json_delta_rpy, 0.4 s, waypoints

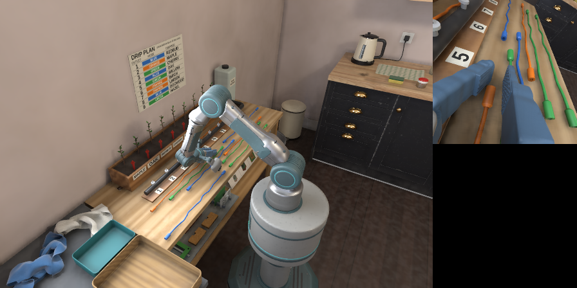R 427 -283 19, -35 -83 -44, -93 34 11, 18. Base. Camera 91 916 1001, 21 -77 -60, -97 -25 -1

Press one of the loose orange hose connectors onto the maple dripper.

{"arm": {"position": {"x": 10.2, "y": 19.6, "z": -1.2}, "rotation": {"roll": 0.6, "pitch": -0.3, "yaw": 0.0}}, "base": {"forward": 0.1, "left": 0.0, "turn_left": 0.0}}
